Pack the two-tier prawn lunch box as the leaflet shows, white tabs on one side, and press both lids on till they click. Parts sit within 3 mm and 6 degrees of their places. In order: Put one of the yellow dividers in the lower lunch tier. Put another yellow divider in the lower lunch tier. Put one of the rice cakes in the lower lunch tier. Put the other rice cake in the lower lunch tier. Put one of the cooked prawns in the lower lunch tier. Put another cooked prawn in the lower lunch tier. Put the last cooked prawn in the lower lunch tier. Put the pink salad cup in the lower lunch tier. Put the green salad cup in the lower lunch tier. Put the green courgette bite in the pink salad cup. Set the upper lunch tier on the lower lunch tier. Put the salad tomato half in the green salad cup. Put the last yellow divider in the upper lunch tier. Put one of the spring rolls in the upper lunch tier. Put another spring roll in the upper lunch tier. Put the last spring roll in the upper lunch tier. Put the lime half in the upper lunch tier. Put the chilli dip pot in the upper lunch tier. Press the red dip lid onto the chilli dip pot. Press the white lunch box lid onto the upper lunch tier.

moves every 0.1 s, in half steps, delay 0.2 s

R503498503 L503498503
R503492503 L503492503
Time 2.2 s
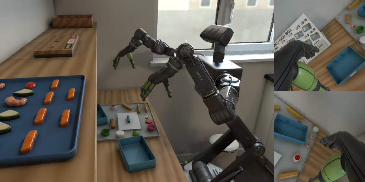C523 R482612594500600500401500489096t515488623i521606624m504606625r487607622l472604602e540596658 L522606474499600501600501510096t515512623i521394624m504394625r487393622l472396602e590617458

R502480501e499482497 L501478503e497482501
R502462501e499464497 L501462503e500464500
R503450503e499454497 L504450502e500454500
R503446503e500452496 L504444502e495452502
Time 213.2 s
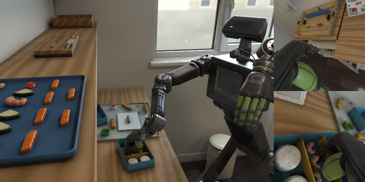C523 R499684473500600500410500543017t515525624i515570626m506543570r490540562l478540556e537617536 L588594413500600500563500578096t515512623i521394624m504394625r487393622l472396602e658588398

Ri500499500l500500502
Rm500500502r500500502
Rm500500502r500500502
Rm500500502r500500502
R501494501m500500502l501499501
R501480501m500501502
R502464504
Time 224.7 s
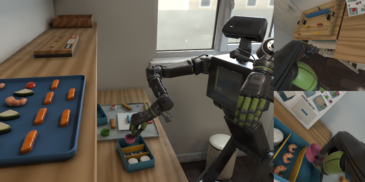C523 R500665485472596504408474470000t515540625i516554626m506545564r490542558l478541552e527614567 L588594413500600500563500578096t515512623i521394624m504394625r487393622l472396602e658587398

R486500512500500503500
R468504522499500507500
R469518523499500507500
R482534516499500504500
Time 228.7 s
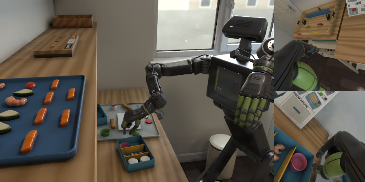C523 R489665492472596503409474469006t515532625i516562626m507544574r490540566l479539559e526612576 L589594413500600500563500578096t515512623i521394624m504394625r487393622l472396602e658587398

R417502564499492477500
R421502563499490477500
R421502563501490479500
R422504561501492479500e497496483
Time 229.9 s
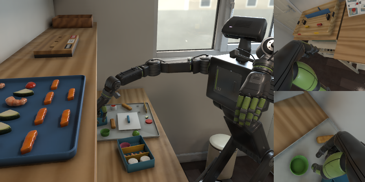C523 R452667521508600503410508456006t515532625i516562626m507544574r490540566l479539559e526609582 L588594414500600500563500578096t515512623i521394624m504394625r487393622l472396602e658587398

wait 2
R501518484
R501540470
R502550472
R501546484
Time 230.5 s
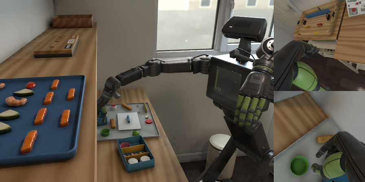C523 R452670519508600503410508456006t515532625i516562626m507544574r490540566l479539559e526611578 L588594414500600500563500578096t515512623i521394624m504394625r487393622l472396602e658587398

R501538496
R501526501500500500500
R503514503
hold
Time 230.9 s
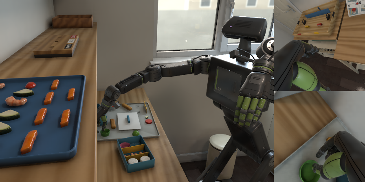C523 R452680515508600504410509457006t515532625i516562626m507544574r490540566l479539559e527616574 L588594413500600500563500578096t515512623i521394624m504394625r487393622l472396602e658587398

hold
Rt500506500i500493500
hold
Rt500506500i501492500
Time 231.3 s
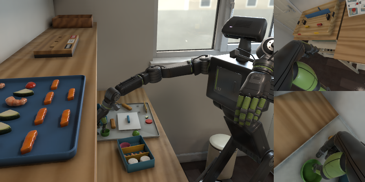C523 R452681515508600504410509456005t515533625i515561626m507544574r490540566l479539559e527616574 L588594413500600500563500578096t515512623i521394624m504394625r487393622l472396602e658587398

Rt500506500i501493499
Rt500505500
Rt501503499i501495499
Rt501507497i501491497m500500498r500500498l500500499
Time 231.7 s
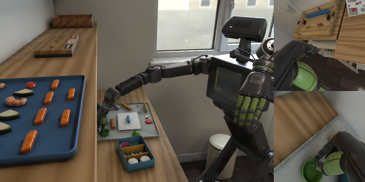C523 R452681515508600504410509456000t515539625i516554626m507544574r490540566l479539559e527616574 L588594413500600500563500578096t515512623i521394624m504394625r487393622l472396602e658587398

Rm500500497r500500497l500500497
Rt501509497i502490497m500500497l501500497
R503496503m500500497r500500497
R503486503m500500497r500500497l501501498
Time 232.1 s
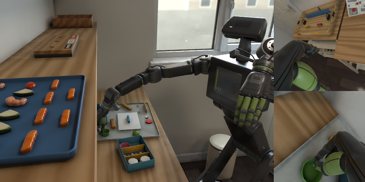C523 R452681515508600504410509456000t515539625i516552626m507544572r490540563l479539557e527616574 L588594413500600500563500578096t515512623i521394624m504394625r487393622l472396602e658587398

R501472501m500500497l500500498
R501456501i501492497m500500497r500500497l500500498
R501448501
R503464503m500500497r500501498l500501498
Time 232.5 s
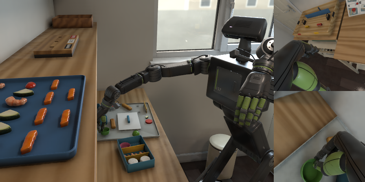C523 R452676515508600504410509456000t515539625i517552626m507544568r490540560l479540554e526614575 L588594414500600500563500578096t515512623i521394624m504394625r487393622l472396602e658587398

hold
hold
Rm500501499r500501499
R503494500
R511472497500498500500e496480502
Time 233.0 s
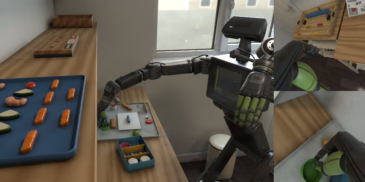C523 R452672515508600504410509456000t515539625i517552626m507544565r490541558l478541552e526612576 L588594414500600500563500578096t515512623i521394624m504394625r487393622l472396602e658587398

R524450490500496500500
R553460470500488503500
R579484451500480503500
R592494444501478501500
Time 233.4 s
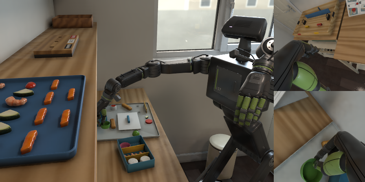C523 R454667514508600504411509455000t515539625i517552626m507545564r490541558l478541552e526608578 L588594414500600500563500578096t515512623i521394624m504394625r487393622l472396602e659587398

R593496443501478501500
R593496443500478503500e500494500
R593496443500476503500
R593494443501476501500
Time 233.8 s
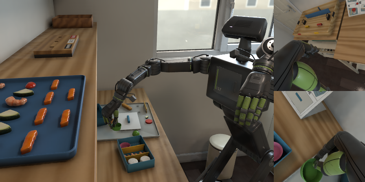C523 R475664501504600506420507440000t515539625i517552626m507545564r490541558l478541552e526607582 L588594413500600500563500578096t515512623i521394624m504394625r487393622l472396602e659587398

R589500447501478501500
R568516460499484501500
R543530475500490500500
R521522490
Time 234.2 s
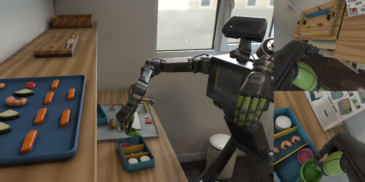C523 R492664490501600507430505429000t515539625i517552626m507545564r490541558l478541552e526607579 L588594413500600500563500578096t515512623i521394624m504394625r487393622l472396602e659587398

R506506500499498499500
hold
hold
Rt502509497r500501499l500501500
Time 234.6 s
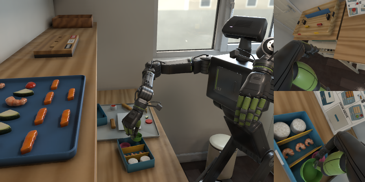C523 R498668486501600506434505425000t515539625i517552626m507545564r490541558l478541552e526610577 L588594413500600500563500578096t515512623i521394624m504394625r487393622l472396602e658587398

hold
R500508503
R500524503503500497500e500502489
R500536503504500493500e501512484
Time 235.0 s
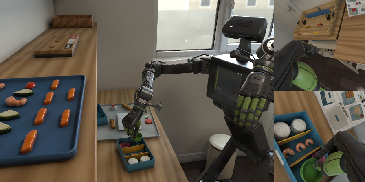C523 R498669486501600506434505425000t515539624i517552626m507545564r490542557l478542552e526610577 L588594413500600500563500578096t515512623i521394624m504394625r487393622l472396602e659587398

R499538501504500493500e502518486
R500536503e503516491
R500526503501500499500
R501516501
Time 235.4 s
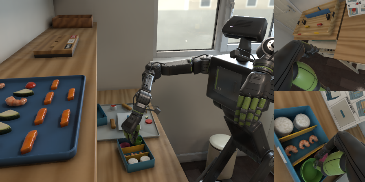C523 R498677486505599509434510426000t515539624i517552626m507545564r490542557l478542552e526613575 L588594413500600500563500578096t515512623i521394624m504394625r487393622l472396602e658587398

R501512501
R500508503
hold
hold
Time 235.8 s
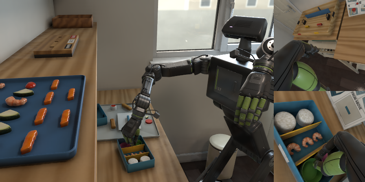C523 R498681486506599510434511426000t515539624i517552626m507545564r490542557l478542552e526614574 L588594413500600500563500578096t515512623i521394624m504394625r487393622l472396602e658587398

R503498503
hold
Rt501505499i500496499
Rt500499500i500499500
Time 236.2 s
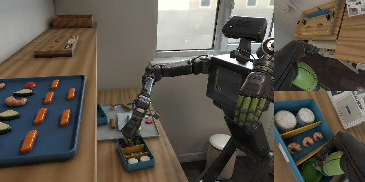C523 R498681486506599510434511426000t515539624i517552626m507545564r490542557l478542552e526614574 L588594413500600500563500578096t515512623i521394624m504394625r487393622l472396602e658587398

Rt500498500i500502500
Rt500496500i500504500
Rt500495499i499507499m500499502r500500502l500500502
Ri499509499m500499505l501498503
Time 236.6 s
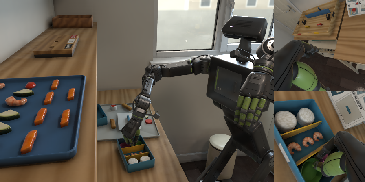C523 R498681486506599510434511426000t515537625i517553626m507545564r490542557l478542552e526614574 L588594413500600500563500578096t515512623i521394624m504394625r487393622l472396602e658587398

Rt500499500i499506499m500499507r500498506l500499502
Rt500501500i499504500m500498504l501498503
Ri499503501m500499503r499500504l501498503
Rt500501500m500500502r500500502
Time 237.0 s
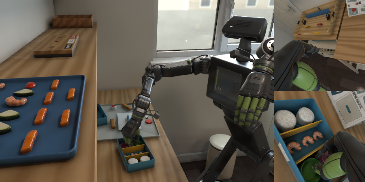C523 R498681486506599510434511426002t515534624i516559625m507543571r490541562l478540555e526614574 L588594414500600500563500578096t515512623i521394624m504394625r487393622l472396602e658587398

Rr500500502l500500502
Rm500501502
Rr500500502
R501486501l500500501
R501464501
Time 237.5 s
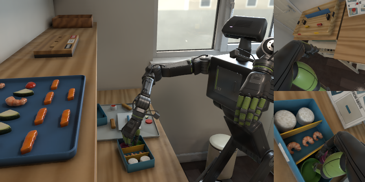C523 R498681486506599510434511426002t515535624i516559625m507543573r490541565l479539559e526614574 L588594414500600500563500578096t515512623i521394624m504394625r487393622l472396602e658587398

R501446501
R501440501i500499500
R497448497
R486462486
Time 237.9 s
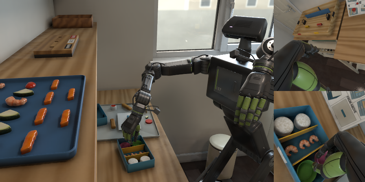C523 R498672486506599510434511425003t515535624i516560626m507544574r490541566l479539559e526610575 L588594413500600500563500578096t515512623i521394624m504394625r487393622l472396602e659587398

R484480485
R493490493
hold
hold
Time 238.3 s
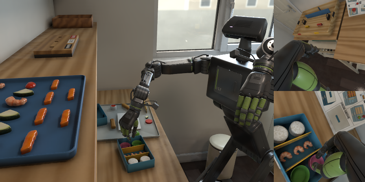C523 R495667483506599510434511426002t515535624i516559626m507544574r490541566l479539559e526608572 L588594413500600500563500578096t515512623i521394624m504394625r487393622l472396602e658587398

hold
hold
R506480525499506501500
R513458548497514500500e498472548
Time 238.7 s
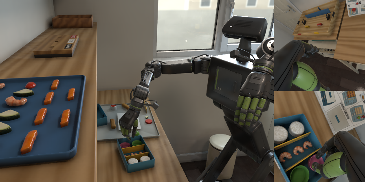C523 R496666483506599510434511426002t515535624i516559626m507544574r490541566l479539559e526608572 L588594414500600500563500578096t515512623i521394624m504394625r487393622l472396602e658587398

R517440566497520500500
R522432576499522501500
R522428582499522501500
R520428580497524500500
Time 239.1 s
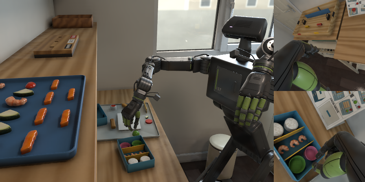C523 R498657494506600507426509433002t515535624i516559626m507544574r490541566l479539559e526603581 L588594413500600500563500578096t515512623i521394624m504394625r487393622l472396602e658587398

R522428579497524500500
R522428579499524501500
R522428579499524501500
R523428580500522500500e527468559
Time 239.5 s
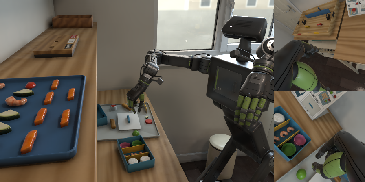C523 R503640513505600504414506449002t515535624i516559626m507544574r490541566l479539559e530596601 L588594413500600500563500578096t515512623i521394624m504394625r487393622l472396602e658587398

R523428580500522500500
R523428580499524501500
R522428579499524501500
R522428579500524500500
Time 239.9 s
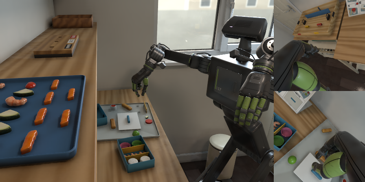C523 R508624530503600501406504465002t515535624i516559626m507544574r490541566l479539559e537590614 L588594414500600500563500578096t515512623i521394624m504394625r487393622l472396602e658587398

R522426579501522501500
R525426579500522503500
R525428579499524501500
R523430577500522500500
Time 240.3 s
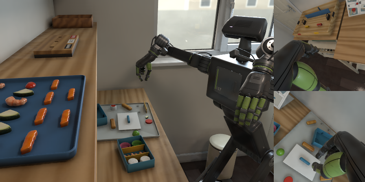C523 R512609547501600500402501482002t515535624i516559626m507544574r490541566l479539559e544587624 L588594414500600500563500578096t515512623i521394624m504394625r487393622l472396602e658587398

R519436567501520501500
R515448553501516501500
R509470531
R503490511501502499500
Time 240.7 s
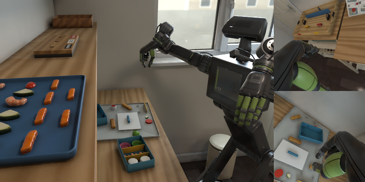C523 R516596562499600500400499498002t515535624i516559626m507544574r490541566l479539559e549585629 L588594414500600500563500578096t515512623i521394624m504394625r487393622l472396602e658587398

hold
R503498500500500500500
L502500504
L489514523501506501500
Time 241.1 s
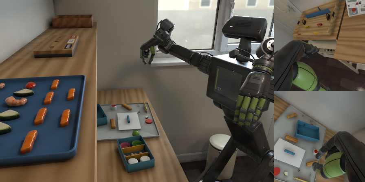C523 R516595563500600500400500499002t515535624i516559626m507544574r490541566l479539559e549585629 L588594414500600500563500578096t515512623i521394624m504394625r487393622l472396602e658587398

L473528546501514501500e487496499
Re504494501 L461540562501518501500
L454546575502520504500
L451552578503522503500
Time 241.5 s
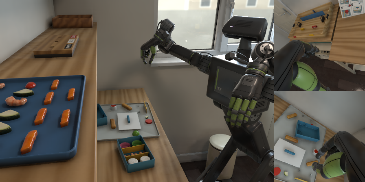C523 R516595563500600500400500499002t515535624i516559626m507544574r490541566l479539559e549585629 L584599420499600501568500573096t515512623i521394624m504394625r487393622l472396602e657587398

L451552578503522503500
L452552576504522504500
L452550576504522504500
L454550578504522504500e434508512
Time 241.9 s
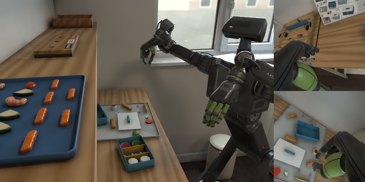C523 R516595563500600500400500499002t515535624i516559626m507544574r490541566l479539559e550584629 L571612439498600503581500559096t515512623i521394624m504394625r487393622l472396602e642588398

L452550579504522504500e432506516
L451550578504522501500e427516519
L451552575504520501500e426522523
L451552575504520504500
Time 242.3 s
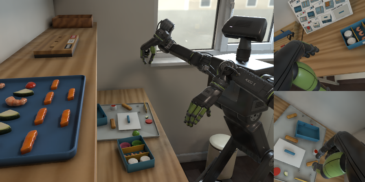C523 R516595563500600500400500499002t515535624i516559626m507544574r490541566l479539559e550584629 L560623457497600506589500545096t515512623i521394624m504394625r487393622l472396602e626590402

L452550576504522504500e429538531
L452550576504522501500e431546531
L451550575504522501500e435542540
Re499504499 L451552575504522504500e442536541
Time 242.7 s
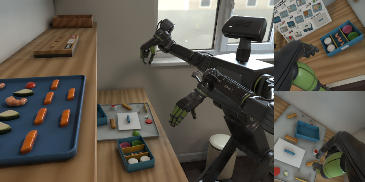C523 R516595563500600500400500499002t515535624i516559626m507544574r490541566l479539559e550584630 L549635474498600509596499530096t515512623i521394624m504394625r487393622l472396602e610598409

L452552573504522504500
L452548573504520501500
L451552575504520501500
L449552573504522501500
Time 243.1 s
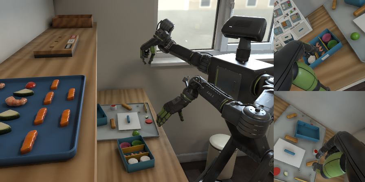C523 R516595563500600500400500499002t515535624i516559626m507544574r490541566l479539559e550584630 L538647491499599512599499513096t515512623i521394624m504394625r487393622l472396602e598606419

L449552573504522501500e458534556
L449550573504522501500e462528555
L452550571506520503500e463530562
L460546559504516501500
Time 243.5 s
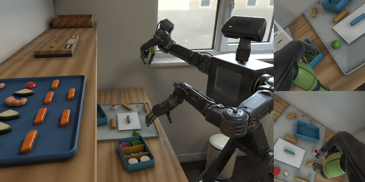C523 R516595563500600500400500499002t515535624i516559626m507544574r490541566l479539559e550584629 L527659508502599515600499496096t515512623i521394624m504394625r487393622l472396602e588613431

L471538542503512503500
L485522519
L496506502501502501500
hold
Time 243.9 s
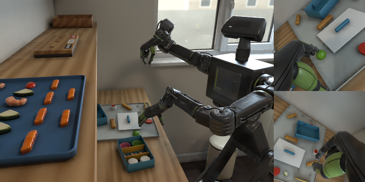C523 R516595563500600500400500499002t515535624i516559626m507544574r490541566l479539559e550584629 L520668519503598517599500487096t515512623i521394624m504394625r487393622l472396602e584618440

hold
hold
hold
L503496500
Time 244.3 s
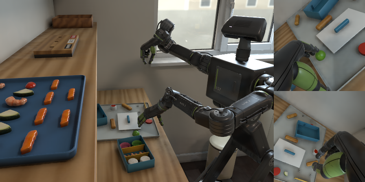C523 R516595563500600500400500499002t515535624i516559626m507544574r490541566l479539559e550584629 L520668518503598518599500486096t515512623i521394624m504394625r487393622l472396602e584618440

L504494498
hold
hold
hold
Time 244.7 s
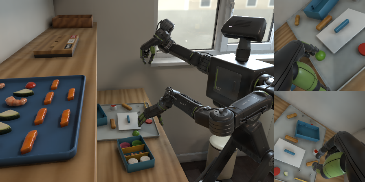C523 R516595563500600500400500499002t515535624i516559626m507544574r490541566l479539559e550584629 L520667518502598517599500486096t515512623i521394624m504394625r487393622l472396602e584618440

B500498495
B501493482
B502487465
B503481450
L500500506 B503477442
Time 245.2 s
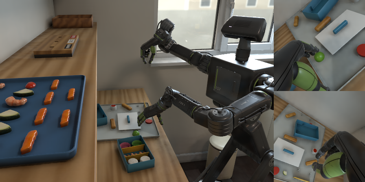C523 R517595566500600500400500501002t515535624i516559626m507544574r490541566l479539559e551584632 L520667521503598518599500484096t515512623i521394624m504394625r487393622l472396602e581618442

B503477441
B503480448
B502485461
B501493480
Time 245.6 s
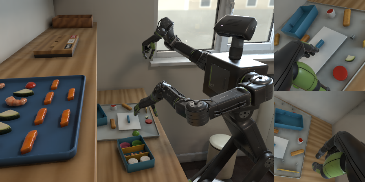C523 R519595595500600500402500517002t515535624i516559626m507544574r490541566l479539559e565584653 L514667550506598517595500468096t515512623i521394624m504394625r487393622l472396602e563618460

hold
hold
hold
hold
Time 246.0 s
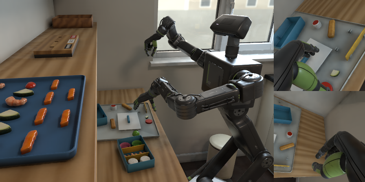C523 R522595606500600500403500524002t515535624i516559626m507544574r490541566l479539559e571584661 L515667561507598516592500461096t515512623i521394624m504394625r487393622l472396602e556618468

hold
hold
hold
hold
